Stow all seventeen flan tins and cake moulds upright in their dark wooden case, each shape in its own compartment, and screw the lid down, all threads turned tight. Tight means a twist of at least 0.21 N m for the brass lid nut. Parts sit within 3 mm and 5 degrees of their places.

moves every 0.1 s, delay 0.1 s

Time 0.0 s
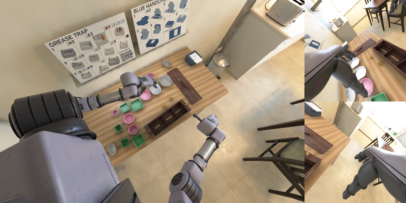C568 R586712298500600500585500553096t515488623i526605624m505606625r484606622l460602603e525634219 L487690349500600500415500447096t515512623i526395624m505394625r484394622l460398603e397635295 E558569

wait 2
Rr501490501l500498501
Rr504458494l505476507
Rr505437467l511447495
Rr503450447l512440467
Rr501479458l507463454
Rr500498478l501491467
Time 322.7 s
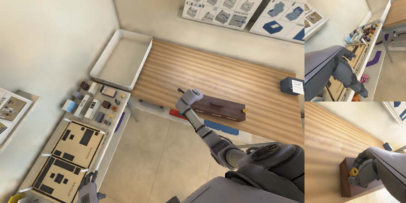C568 R574707339501600500562500579036t515522624i523573625m505573625r489541561l473538556e587647243 L436680210494599511551512415096t515512623i526395624m505394625r484394622l460398603e502624123 E469568

R501500499500444501500m500498501r500499504l500500503
R501500499500443501500i500499500l500500502
R501500499500445502500r500500501
R500500500500448502500r500500501l500500501
R501500501500450502500
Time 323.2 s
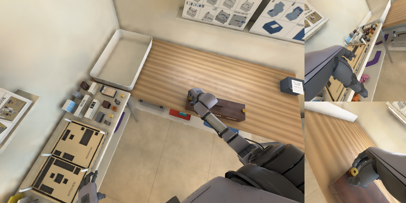C568 R573707338501600500466500594034t515522624i523571625m505572626r489540566l473537559e612637243 L436680211494599511551512415096t515512623i526395624m505394625r484394622l460398603e502623123 E469568

R501500501500453501500
R501500500499454501500
R500500500498454501500
R501499500498453501500
R500499500499450501500
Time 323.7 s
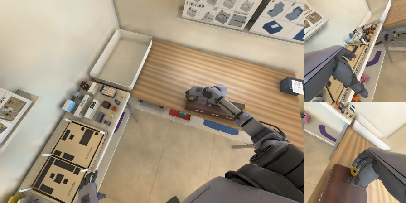C568 R574707339501600501410501544034t515522624i523571625m505572626r489540566l473538560e619628257 L436680211494599511551512415096t515512623i526395624m505394625r484394622l460398603e502623124 E469568

R500499500499445501500
R499498500498442501500
R499498500498443500500
R499499499498443500500
R499499499498444499500
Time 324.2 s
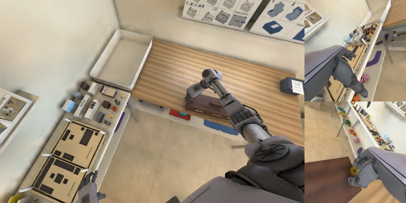C568 R574707339499600502420501440034t515522624i523571625m505572626r489540566l473538560e596631281 L436680211493599511551512415096t515512623i526395624m505394625r484394622l460398603e502624124 E469568

R498499499498447499500
R498498499498453498500
R499498498498462498500
R499499498498469499500
R499499499499482499500
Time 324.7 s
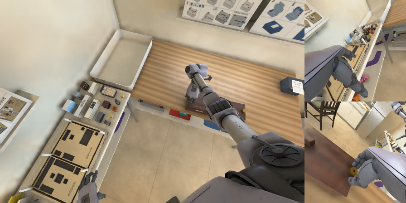C568 R574707339499600501482501402034t515522624i523571625m505572626r489540566l473538560e577630289 L436680211493599511551512415096t515512623i526395624m505394625r484394622l460398603e503624124 E469568

R499499499499493499500
hold
hold
R500502499500501499500t500501500i500499500m500498500
R501503499500501498500t500505500i500496500m500495500
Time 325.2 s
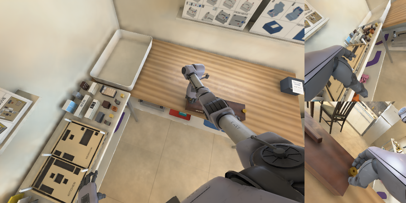C568 R574707339499600500493500400034t515522624i523571625m505571626r489540566l473538560e573631290 L436680211493599511551512415096t515512623i526395624m505394625r484394622l460398603e502624124 E469568

R501502499499502499500t500508500i499492500m500492500
R500500500500503500500t500507500m500494500
R500500500500505500500t500499500i500495500m500494500
R500500499500509500500t500503499i500498499m500498499
R500500500500519500500t501512497i500495499m500496498r500500498l500500498
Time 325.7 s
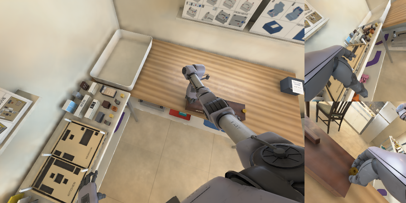C568 R574707338500600500487500401022t515526625i522564626m505563626r489540566l473538560e573630290 L436680210494599511551512415096t515512623i526395624m505394625r484394622l460398603e502623124 E469568

R501500500500529500500t502520494i499493497m500494496r500500497
R501500500500542500500t503521494i499491498m500493497r500500497l500500497
R501500500500552500500i499490497m500492497r500500497
R501500499501556500500r500500497l500500498
R501500499501558501500t504519494r500500497l500500498
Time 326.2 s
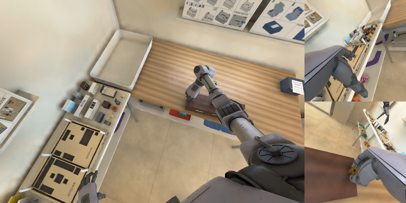C568 R574708339502600500420502440018t514530624i522564625m505562625r489540561l473538556e594631282 L436680211494599511551512415096t515512623i526395624m505394625r484394622l460398603e502623123 E469568

R501500499501558501500r500500497l500500498
R500500499501557501500
R500500498501555501500i499489497r500501497l500501498
R500500498501554501500
R500500498501551501500
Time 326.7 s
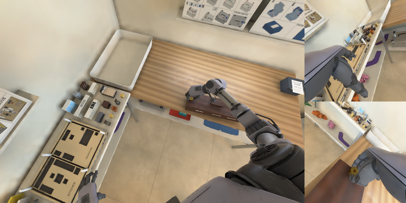C568 R574707339502600499404502527018t514530624i522564625m505562625r488541557l473538553e615628265 L436680211494599511551512415096t515512623i526395624m505394625r484394622l460398603e502624123 E469568

R500500498502549501500t504519494r500501499l500501498
R499500499502547500500
R499500499502547500500
R498500499501548500500
R498500499501550500500
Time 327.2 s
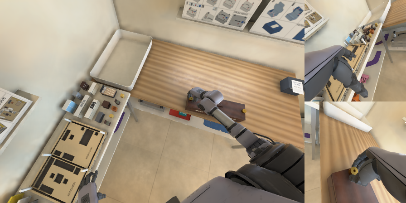C568 R574707338500600499468501595018t514530624i522564626m505562625r488542556l472539551e612637244 L436680211493599511551512415096t515512623i526395624m505394625r484394622l460398603e502623124 E469568

R498500499501555499500
R498500500501557499500
R498500500501559499500
R498500500501559499500
R498500501500557498500
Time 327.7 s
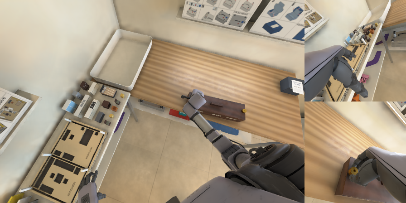C568 R574708338499600500563501577018t514530624i522564626m505562625r488542556l472539551e587647243 L436680211493599511551512415096t515512623i526395624m505394625r484394622l460398603e502623124 E469568

R499499501500558498500
R499499501500558499500
R499499501500558499500
R499499501499556499500
R500499501499550499500
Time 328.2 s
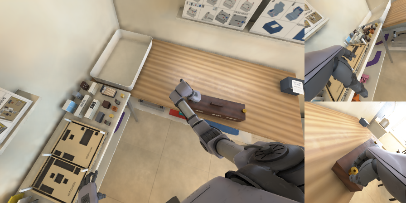C568 R574708338500600500600500494018t514530624i522564626m505561625r488542556l472539551e571647259 L436680211493599511551512415096t515512623i526395624m505394625r484394622l460398603e502623124 E469568

R500499501500545499500
R500499501500537499500
R500499501499530500500
R501499500499517500500
hold
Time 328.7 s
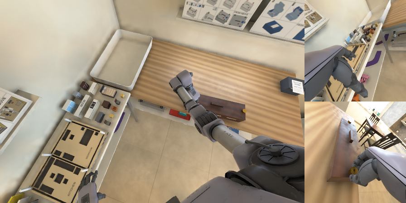C568 R574708338501600500573500432018t514530624i522564626m505561625r488542556l472539551e565640277 L436680211493599511551512415096t515512623i526395624m505394625r484394622l460398603e502623124 E469568

hold
R501499500500501500500t504517495i499490497m500495498r500501499l500501500
Rt504514496i499491497m500496499
R501499501500500500500t504516495i499490496m500495498
Rt503519494i499489496m500494498
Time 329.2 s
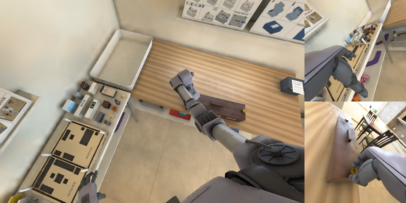C568 R574708338501600500571499430019t515529624i522564625m505561625r488543555l472540551e565639279 L436680211493599511551512415096t515512623i526395624m505394625r484394622l460398603e502623124 E469568

Rt503516495i499491497m500495498
R501499501500497500500t501506498i500496499m500498499
R501499501500493500500t500499500i500500501m500501500
R501499501500484500500i500501500
R500499501500472500500t500499500i500501500m500501500
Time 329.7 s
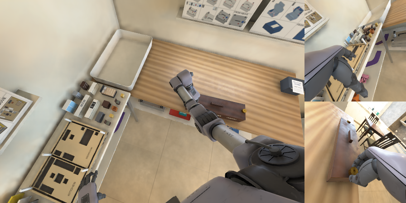C568 R574707339501600500579499439022t515527624i522566626m505563625r488543555l472540551e565640276 L436680211493599511551512415096t515512623i526395624m505394625r484394622l460398603e502623124 E469568

R499500500500459500500m500501500
R500500500500450500500t500498500i500502500m500502500
R500499500500444500500t500495500i501506500m500507500r500499503l500499502
R500498499500443500500t500494500i500505500m500508499r500499505l501498505
R500499499500443500500t500497500m500505500r500499506l501498506
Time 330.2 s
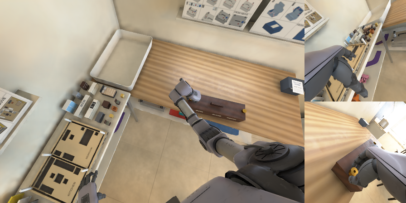C568 R574707339501600499597499524033t515523624i523571626m505570625r488542558l473539553e573648255 L436680211494599511551512415096t515512623i526395624m505394625r484394622l460398603e502624124 E469568

R500500499500443501500r500499505
R500501500500442501500r500499505l500499503
R501500500501442501500r500499504l500500502
R501500500500443502500r500499503
R500500499500444502500l500500501
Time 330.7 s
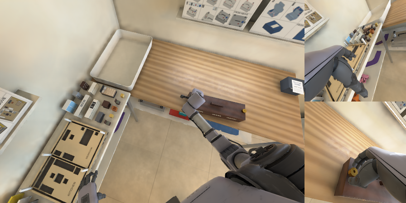C568 R574707338502600499528500596035t515522624i523572626m505572625r489540565l473538559e597644240 L436680210494599511551512415096t515512623i526395624m505394625r484394622l460398603e502623124 E469568

R500500500500445502500
R500500500500447502500
R500499501499450502500
R500499501499453501500
R501500501499454501500
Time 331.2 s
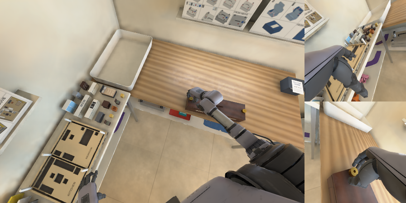C568 R574707338502600500445501584035t515522624i523572626m505572625r489540566l473537559e614635245 L436680211494599511551512415096t515512623i526395624m505394625r484394622l460398603e502623123 E469568

R501500500499453502500
R500499501498453502500
R499498501498450501500
R498498501498446501500
R499498500498444501500
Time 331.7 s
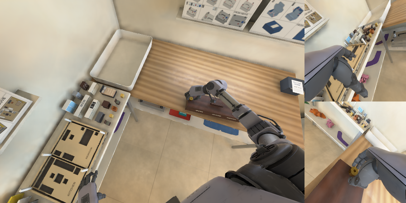C568 R574707339502600501400502500035t515522624i523572626m505572625r489540566l473537559e613628268 L436680211493599511551512415096t515512623i526395624m505394625r484394622l460398603e502623124 E469568

R499499500498443501500
R499499500497441500500
R498499500497444500500
R497498499498447500500
R498498498498452499500
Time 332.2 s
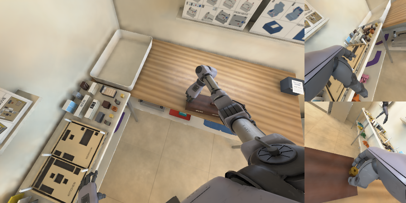C568 R574707339499600501440501420035t515522624i523572626m505572625r489540566l473537559e590631284 L436680211493599511551513415096t515512623i526395624m505394625r484394622l460398603e503624124 E469568

R499499499498459498500
R498499500499467498500
R498499499499480499500
hold
hold
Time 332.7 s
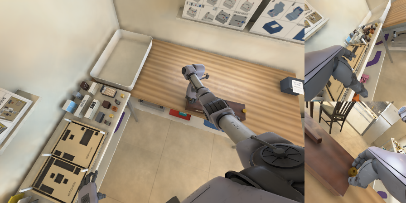C568 R574707338500600500494500400035t515522624i523572626m505572625r489540566l473537559e573631290 L436680210493599511551512415096t515512623i526395624m505394625r484394622l460398603e502624124 E469568

hold
R500502500t500501500i500498500m500499500
R501503500t500505500i499494500m500495500
R500502500500501500500t500508500m500492500
R500500500500503500500t500510500i499494500m500495500
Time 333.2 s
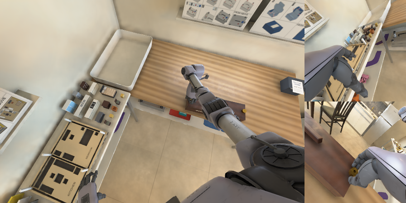C568 R574707338500600500493500400026t515526624i522567626m505567625r489540566l473537559e572630290 L436680211494599511551512415096t515512623i526395624m505394625r484394622l460398603e502623124 E469568

R500500500500506500500t500499500i499494500m500495500
R500500500500510500500t500503499i500497499m500498499
R500500500500519500500t501511497i500494498m500495498r500500498l500500498
R500500500500529500500t502520494i499493497m500494497r500500497
R501500500501542500500t502516496m500495498r500500497l500500497
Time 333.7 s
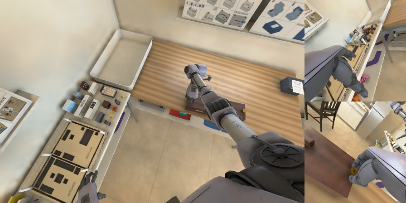C568 R574707339501600500471500404021t514528624i522564625m505563625r489540565l473538558e575630290 L436680211494599511551512415096t515512623i526395624m505394625r484394622l460398603e502623124 E469568

R501500500501551500500t503517495i499492498m500494498r500500497
R501500500500556501500t503518494i499491497m500493497r500500497l500500498
R500500500500557501500t503519494i499490497m500492497r500500497l500500498
R500500499501558501500r500500497l500500498
R500500499501557501500r500501497l500501498
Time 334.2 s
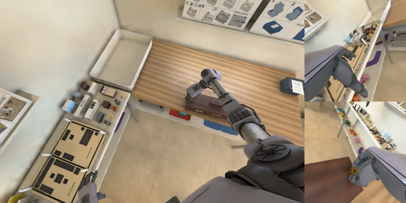C568 R574708339502600499402502478020t515529624i522564625m505563625r489540560l473538555e606630273 L436680211494599511551512415096t515512623i526395624m505394625r484394622l460398603e502623123 E469568

R500500499501555501500
R500500499501554500500r500501498l500501498
R500500499502551500500
R500500500502547500500
R499499500502545501500r500501499l500501499
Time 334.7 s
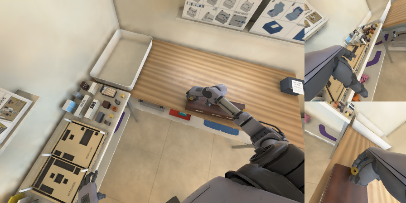C568 R574708338501600498425502567020t514529624i522564625m505563625r488541557l473539552e618630253 L436680210494599511551512415096t515512623i526395624m505394625r484394622l460398603e502623124 E469568

R499499500502546500500
R499500500502548499500
R499500500501552499500
R499499500501555499500
R499499500501557499500
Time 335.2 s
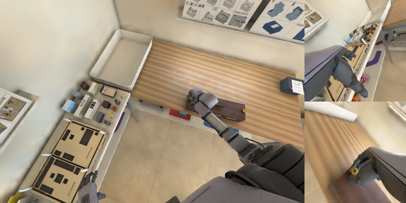C568 R574708338499600499506501600020t514529624i522564625m505563625r488542556l472540551e603642240 L436680211493599511551512415096t515512623i526395624m505394625r484394622l460398603e502623124 E469568

R499499501501558498500
R500499501501557498500
R500499501500557498500
R500499501500558498500
R500499501500558498500
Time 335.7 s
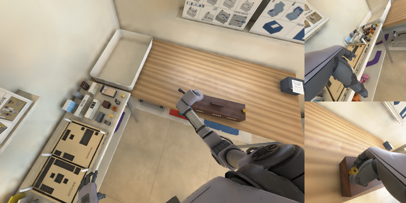C568 R574708338499600500584501555020t514529624i522564625m505563625r488542556l472540551e583648246 L436680211493599511551512415096t515512623i526395624m505394625r484394622l460398603e503623124 E469568

R500499501500559499500
R500499501499557499500
R500499500499550499500t504519494r500501500l500501499
R500498500499545499500
R500498500499536499500
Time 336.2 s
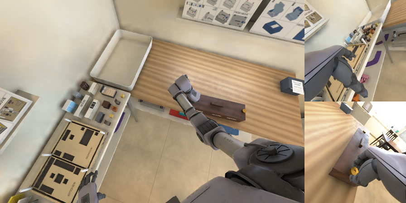C568 R574708338500600501592500461020t515529624i522564625m505563625r488543556l472540551e567644268 L436680211493599511551513415096t515512623i526395624m505394625r484394622l460398603e502623124 E469568

R501499500499530499500
R501499500499518500500
hold
R501499500500501500500
hold
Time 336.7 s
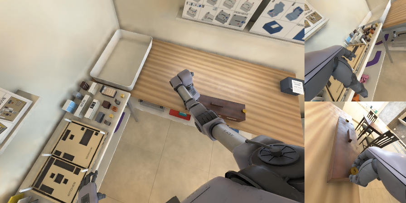C568 R574708338500600500572500431020t515529624i522564625m505563625r488543556l472541550e565639279 L436680211493599511551512415096t515512623i526395624m505394625r484394622l460398603e502623124 E469568

hold
R501499500500497500500t502515496i499492498m500494498
R501498500500492500500t501506499i500497499m500498499
R501499500500482500500t500499500i500501500m500501500
R501499500500471500500
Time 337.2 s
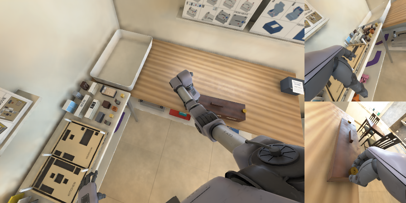C568 R574707339500600500577500437021t516528624i522564625m505563625r488543556l472541550e565639277 L436680211493599511551512415096t515512623i526395624m505394625r484394622l460398603e502623124 E469568

R500499500500458500500i500501500m500501500
R500499500500449500500t500500499i500501500m500501500
R499499499500445500500t500498500i500503500m500503500
R500499499500443500500t500494500i501505500m500506500r500499502l500499502
R500500499500443500500r500499505l500499504
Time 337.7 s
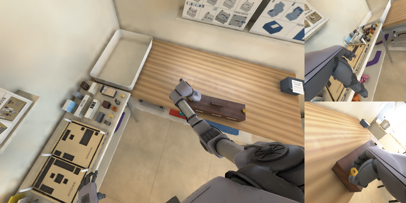C568 R574707338500600499596500526029t515524624i522568625m505568625r488543556l472540551e574648254 L436680211494599511551512415096t515512623i526395624m505394625r484394622l460398603e502624124 E469568

R500500500500442500500t500497500i500503500r500499505l500499504
R500500500501443501500t499500500r500499505l500499505
R500500500501443502500r500499505l500499504
R500500500500442502500t500501500r500498504l500499504
R500499501500443501500r500499503
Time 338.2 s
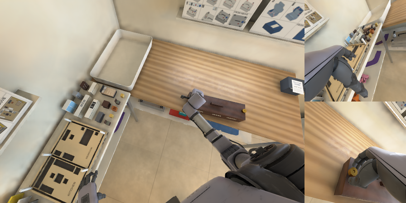C568 R574707338501600499535500594034t515522624i523571625m505571625r489541564l473539557e592646241 L436680210494599511551512415096t515512623i526395624m505394625r484394622l460398603e502623124 E469568

R500499500500446502500
R500500500500447502500l500499501
R501500501500450502500
R500499501499453502500
R500499501499453501500
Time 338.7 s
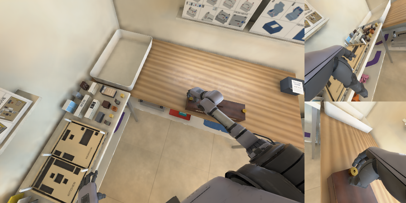C568 R574707338502600500437501578034t515522624i523571625m505571625r489540566l473537560e617632249 L436680211494599511551512415096t515512623i526395624m505394625r484394622l460398603e502623124 E469568

R500499501499453501500
R500499501498453501500
R499498501498449502500
R499498501498445502500
R498498501498443502500
